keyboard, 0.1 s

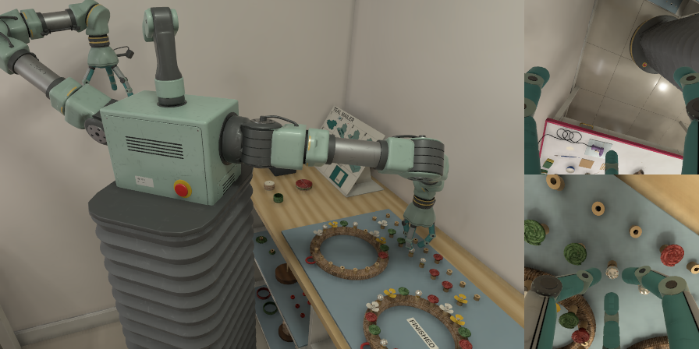R 486 771 952, 0 100 0, 30 0 -95, 28, tips 0 -22 146, 19 11 147, -19 11 146. L -507 340 1204, 0 100 0, 94 0 -34, 142, tips 0 82 147, 71 -41 147, -71 -41 147. Base. Camera 1657, 0 48 88, 100 1 0

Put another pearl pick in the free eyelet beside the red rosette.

R> f1
